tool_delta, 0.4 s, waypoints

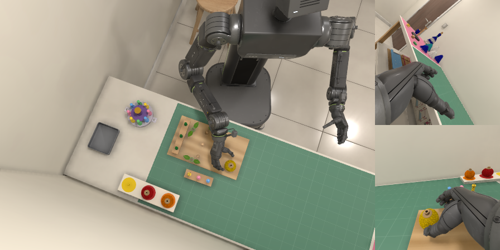R 153 1320 119, 56 68 -47, -64 0 -77, 64, tips 12 1 105, 18 77 105, 3 78 106, -10 78 102, -23 77 91. L 628 1307 241, -66 -10 -74, -74 -8 67, 81, tips 13 10 103, 18 -89 104, 3 -89 105, -11 -90 102, -24 -88 86. Base. Camera 1384, -2 98 21, 100 2 0

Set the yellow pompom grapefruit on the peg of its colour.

R496500533500500500499t500501500i500500500m500499500r500500500l500501500 L500501500500500500500 B500500500
